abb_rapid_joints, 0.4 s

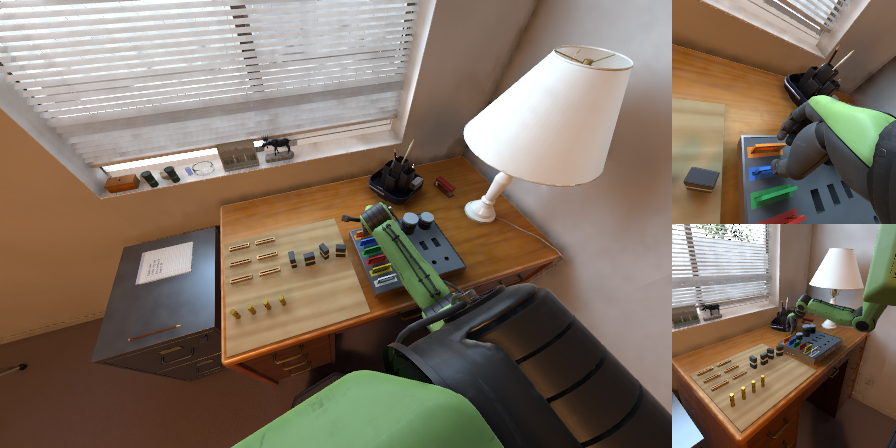R joints 7 25 94 -71 49, 517 -370 133, 6 4 -100, 72 -69 2, 30, tips 15 25 124, 23 70 125, 6 71 125, -10 41 66. Torso joints 824. Base. Head -28 52. Camera 117 -36 812, 54 -29 -79, -47 -88 0
MoveAbsJ [6.6,24.6,93.5,-70.6,48.9], vmax, fine, tool0;
g_MoveTo 30.3;
Set_thumb [15.3,25.3,124.0];
Set_index [23.3,70.4,125.0];
Set_middle [6.0,70.8,124.7];
Set_ring [-9.8,40.5,65.8];
Set_torso [823.8];
Set_base [0.0,0.0,0.0];
Set_head [-27.9,51.9];

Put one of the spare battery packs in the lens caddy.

MoveAbsJ [5.1,15.6,92.8,-62.3,39.6], vmax, fine, tool0;
g_MoveTo 32.2;
Set_thumb [15.3,23.3,124.0];
Set_index [23.3,70.4,126.0];
Set_middle [6.0,70.8,125.7];
Set_ring [-9.8,39.5,65.8];
Set_base [0.1,0.0,0.0];
Set_head [-27.8,52.0];
